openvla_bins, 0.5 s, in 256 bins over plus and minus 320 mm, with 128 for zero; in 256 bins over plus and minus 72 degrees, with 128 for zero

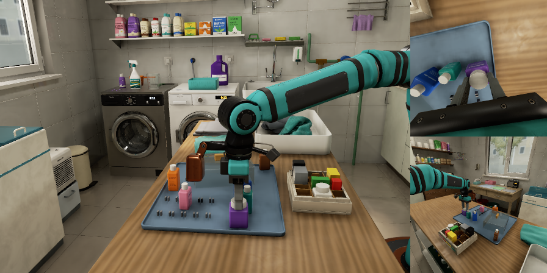R 86 164 830, 3 96 29, -10 29 -95, 39. Base. Camera 1293, -3 -96 -29

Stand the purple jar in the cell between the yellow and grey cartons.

128 103 121 128 128 128 68 128 128 128
